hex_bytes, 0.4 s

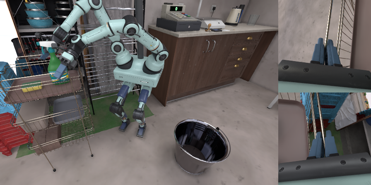R -650 335 901, -73 68 -2, -41 -41 82, 10. L -411 334 625, -36 59 -72, -34 64 69, 10. Camera 1133, 2 56 83, 100 -4 0

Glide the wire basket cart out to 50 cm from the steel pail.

8048037FC800800800FFF8087F87F9800800800FEB
